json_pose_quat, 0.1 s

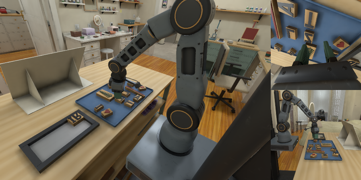R 412 -29 940, 11 -16 -98, -47 86 -19, 44. Base. Camera 29 413 1351, 45 -71 -55, -81 -58 8
{"arm": {"position": [0.412, -0.029, 0.940], "rotation": [0.032, -0.245, 0.965, -0.089], "gripper": 0.044}, "base": [0.000, 0.000, 0.000]}

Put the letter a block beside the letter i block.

{"arm": {"position": [0.394, -0.079, 0.937], "rotation": [-0.020, -0.426, 0.893, -0.143]}}
